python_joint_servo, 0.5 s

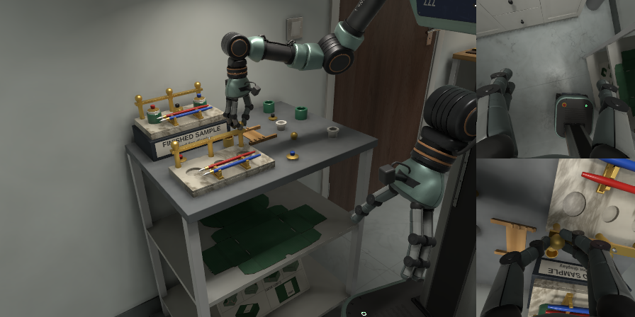R joints 15 25 91 26 -106 -31, 485 -384 103, 0 0 -100, 85 52 0, 13, tips 0 -15 145, 12 14 146, -12 16 146. L joints -13 1 125 1 -87 91, 431 241 111, 42 0 -91, 0 -100 0, 126, tips 0 75 145, 12 -74 147, -12 -74 147. Torso joints 853. Base. Camera 782 636 534, -24 -85 -46, -95 30 -6
right.servo_j([0.255, 0.442, 1.592, 0.448, -1.844, -0.541])
right.gripper.move(0.013)
right.move_thumb(0.000, -0.015, 0.145)
right.move_index(0.012, 0.014, 0.146)
right.move_middle(-0.012, 0.016, 0.146)
left.servo_j([-0.226, 0.025, 2.186, 0.023, -1.524, 1.586])
left.gripper.move(0.126)
left.move_thumb(0.000, 0.075, 0.145)
left.move_index(0.012, -0.074, 0.147)
left.move_middle(-0.012, -0.074, 0.147)
torso.move(0.853)
base.move(0.000, 0.000, 0.000)

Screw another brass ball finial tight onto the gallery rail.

right.servo_j([0.252, 0.440, 1.599, 0.440, -1.847, 0.592])
right.gripper.move(0.000)
right.move_thumb(0.000, 0.000, 0.138)
right.move_index(0.012, 0.002, 0.141)
right.move_middle(-0.012, 0.003, 0.141)
left.servo_j([-0.229, 0.024, 2.188, 0.022, -1.524, 1.585])
